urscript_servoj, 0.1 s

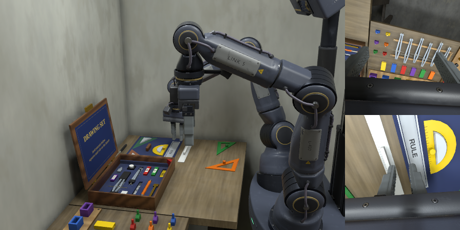R joints -14 20 -27 96 -12 63 102, 449 -312 67, 0 0 -100, 95 -30 0, 22. L joints -4 5 4 62 -22 114 -1, 374 321 345, 0 0 -100, 0 100 0, 110. Torso joints 333. Base. Camera 341 1212 695, 8 -94 -33, -100 -8 -3
servoj([-0.2526, 0.3472, -0.4751, 1.6734, -0.2111, 1.0941, 1.7780]) # right
rq_move(205) # right
servoj([-0.0681, 0.0845, 0.0666, 1.0858, -0.3867, 1.9921, -0.0215]) # left
rq_move(0) # left
set_torso([0.333])
set_base([0.000, 0.000, 0.0000])

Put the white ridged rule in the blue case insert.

servoj([-0.2714, 0.2576, -0.4615, 1.7614, -0.2603, 1.0981, 1.6883]) # right
servoj([-0.0680, 0.0854, 0.0666, 1.0852, -0.3870, 1.9914, -0.0215]) # left
set_base([0.000, 0.000, 0.0002])
